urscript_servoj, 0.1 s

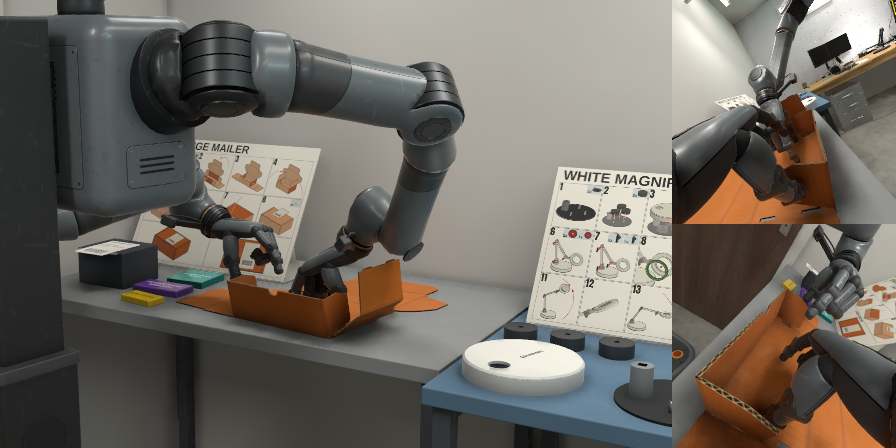R joints 74 45 -111 78 -28 30 89, 507 -30 18, -1 1 -100, -2 100 1, 50, tips 17 0 123, 27 90 125, 6 43 75, -13 40 67. L joints 8 26 -12 102 89 -74 -56, 478 81 74, -7 -52 -85, -25 83 -49, 48, tips 17 -2 123, 28 -90 125, 6 -44 75, -13 -40 67. Torso joints 750. Base. Camera -765 -1060 494, 77 60 -19, 62 -79 1
servoj([1.2905, 0.7786, -1.9439, 1.3680, -0.4961, 0.5213, 1.5581]) # right
rq_move(123) # right
set_thumb([0.017, 0.000, 0.123]) # right
set_index([0.027, 0.090, 0.125]) # right
set_middle([0.006, 0.043, 0.075]) # right
set_ring([-0.013, 0.040, 0.067]) # right
servoj([0.1322, 0.4517, -0.2059, 1.7828, 1.5535, -1.2834, -0.9732]) # left
rq_move(127) # left
set_thumb([0.017, -0.002, 0.123]) # left
set_index([0.028, -0.090, 0.125]) # left
set_middle([0.006, -0.044, 0.075]) # left
set_ring([-0.013, -0.040, 0.067]) # left
set_torso([0.750])
set_base([0.000, 0.000, 0.0000])

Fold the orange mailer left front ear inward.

servoj([1.2497, 0.7587, -1.9315, 1.3299, -0.4882, 0.5233, 1.5190]) # right
rq_move(162) # right
set_thumb([0.016, 0.009, 0.124]) # right
set_index([0.027, 0.091, 0.125]) # right
set_middle([0.006, 0.044, 0.074]) # right
set_ring([-0.013, 0.040, 0.066]) # right
servoj([0.2427, 0.4323, -0.2423, 1.6357, 1.6281, -1.3886, -0.9856]) # left
rq_move(131) # left
set_thumb([0.017, -0.004, 0.124]) # left
set_index([0.027, -0.090, 0.125]) # left
set_ring([-0.013, -0.040, 0.066]) # left
set_torso([0.749])
set_base([0.000, 0.000, -0.0004])
